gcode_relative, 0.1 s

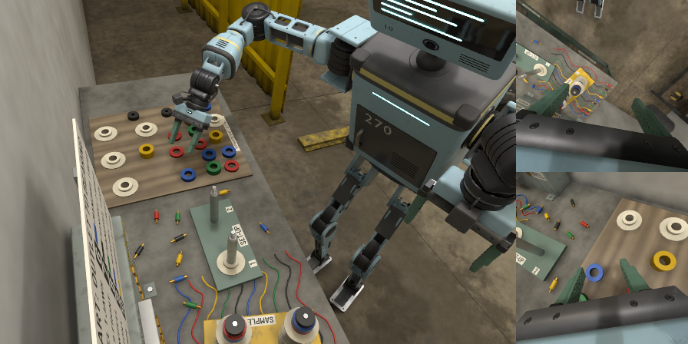R 527 -459 942, 62 19 -76, 29 -96 0, 62. L 506 268 1259, 0 0 -100, 0 100 0, 110. Base. Camera 985 259 1755, -51 -44 -74, -72 69 9

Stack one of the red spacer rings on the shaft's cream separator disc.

T1 G91 G1 X-5.8 Y-19.5 Z-11.8
